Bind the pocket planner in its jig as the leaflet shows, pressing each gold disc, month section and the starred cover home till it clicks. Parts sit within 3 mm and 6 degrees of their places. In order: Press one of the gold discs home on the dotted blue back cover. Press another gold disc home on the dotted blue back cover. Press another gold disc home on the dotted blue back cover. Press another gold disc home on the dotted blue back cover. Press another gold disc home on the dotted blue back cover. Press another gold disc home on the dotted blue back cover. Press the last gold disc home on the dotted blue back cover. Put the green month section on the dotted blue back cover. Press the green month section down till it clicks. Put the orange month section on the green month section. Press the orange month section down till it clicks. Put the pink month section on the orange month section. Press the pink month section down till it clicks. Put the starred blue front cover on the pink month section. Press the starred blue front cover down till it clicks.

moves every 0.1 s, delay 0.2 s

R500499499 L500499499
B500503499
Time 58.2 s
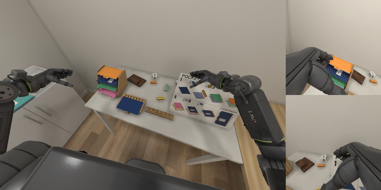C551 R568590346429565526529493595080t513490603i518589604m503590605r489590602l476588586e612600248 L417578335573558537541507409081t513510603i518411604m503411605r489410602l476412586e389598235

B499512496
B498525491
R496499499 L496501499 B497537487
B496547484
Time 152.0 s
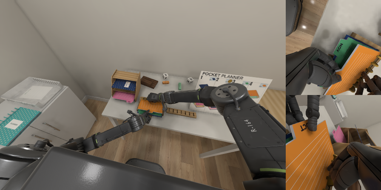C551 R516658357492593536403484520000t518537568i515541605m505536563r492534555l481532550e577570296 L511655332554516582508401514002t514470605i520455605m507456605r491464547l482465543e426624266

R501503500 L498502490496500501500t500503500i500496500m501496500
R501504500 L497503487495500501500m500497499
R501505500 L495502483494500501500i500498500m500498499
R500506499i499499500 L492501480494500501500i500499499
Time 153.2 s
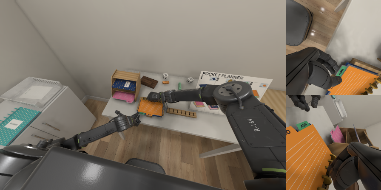C551 R518654357493593537403485521000t518537568i514540604m505536563r492534555l481532550e578567296 L491655327553529580513404526012t513473604i520448605m506448605r491466551l482467546e410617263

R564485488 L436503536498499504500i500499500l501500501e469464509
R564489488 L438504539498499504500r500500502l500500501
R555492489498499500500 L443505543l500500501
R543494491 L451506545499499503500r500500502l500500501
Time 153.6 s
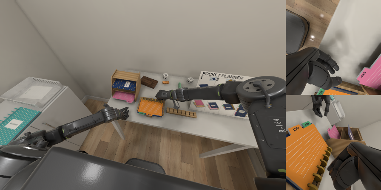C551 R534647354493593537404484521000t518537568i514540604m505536563r492534555l481532550e590559292 L470656339551533579516406529013t512474605i520448605m505448606r491466553l482467547e397604267

R526496494 L464506542l500500501
L476505534r500500501l500500501
L487503521
R502499498 L494501510l501500501
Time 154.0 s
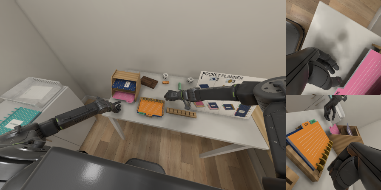C551 R547645352492593535403484520000t518537568i514540604m505536563r492534555l481532550e597555288 L455659353550535579519406530014t512474604i520448605m505448606r491466555l482467549e393597272

hold
hold
hold
hold
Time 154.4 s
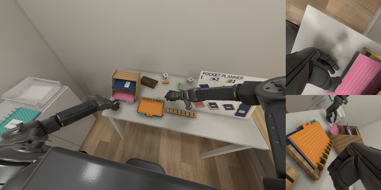C551 R548645352493593535403485520000t518537568i514540604m505536563r492534555l481532550e598554287 L453659357549536579519407530014t512474604i520448605m505448606r491466555l482467550e394597274

L504501506
L507503512
L509503516e512504516
L509502517
L508500516
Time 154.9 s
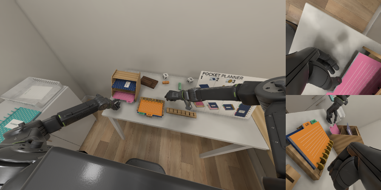C551 R548645352493593535403485520000t518537568i514540604m505536563r492534555l481532550e598554287 L453659358549536579519407530014t512474604i520448605m505448606r491466555l482467550e396598275

L507499514
L506499509
hold
hold
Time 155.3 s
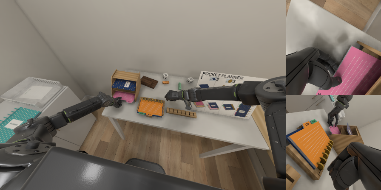C551 R548645352493593535403485520000t518537568i514540604m505536563r492534555l481532550e598554287 L456660364549536579519407530014t512474604i520448605m505448606r491466555l482467550e399598279

hold
L500499499
hold
Lt500495500i500505500m500505500
hold
L500499499t500495500i500506500m500506500
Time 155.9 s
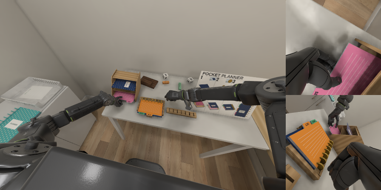C551 R548645352493593535403485520000t518537568i514540604m505536563r492534555l481532550e598554287 L457660365549536579519407530013t512474604i520448605m505448606r491466555l482467550e400599280

Lt500495500i500506500m500506500
Lt500495500i500506500m500506500
Lt500498499i500503499m500502499
L500499499t501491496i499504497m500503497
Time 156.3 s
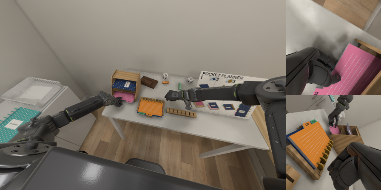C551 R548645352493593535403485520000t518537568i514540604m505536563r492534555l481532550e598554287 L457660365549536579519407530002t513469605i520454606m505454606r491466555l482467550e400599280

Lt502483493i497508496m499505496r500500497l500500498
L499497495502500498500t503478491i497509495m499507496
L497494489506500494500t503481492m499508496e488492492
L494491476510499489500m500509495r500500498l501500498e478487480
